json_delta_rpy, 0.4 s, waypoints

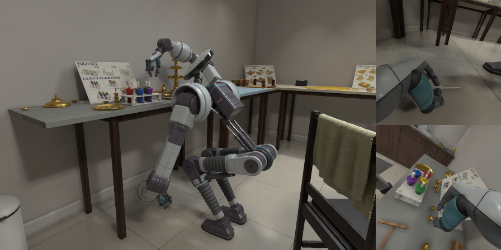R 615 47 999, 0 0 -100, 20 98 0, 12, tips 21 35 153, 23 81 155, 9 54 92. L 423 100 23, -63 -24 -74, -28 96 -7, 1, tips 24 -40 133, 27 -68 135, 9 -55 84. Base. Camera -654 1268 1047, 60 -77 -24, -79 -61 0

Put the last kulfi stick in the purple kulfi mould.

{"right": {"position": {"x": -0.1, "y": 0.0, "z": 0.3}, "thumb": {"thumb_x": -0.2, "thumb_y": 0.3, "thumb_z": 0.0}, "index": {"index_x": -0.1, "index_y": 0.6, "index_z": -0.7}, "middle": {"middle_x": 0.0, "middle_y": 0.0, "middle_z": 0.2}}, "left": {"position": {"x": -0.1, "y": -0.1, "z": 7.7}, "rotation": {"roll": -0.2, "pitch": 0.1, "yaw": 0.0}, "grip": 0.00, "thumb": {"thumb_x": 0.6, "thumb_y": -3.0, "thumb_z": -1.1}, "index": {"index_x": 0.9, "index_y": 2.8, "index_z": -1.4}, "middle": {"middle_x": 0.0, "middle_y": -0.1, "middle_z": 0.3}}, "base": {"forward": 0.1, "left": 0.1, "turn_left": 0.0}}
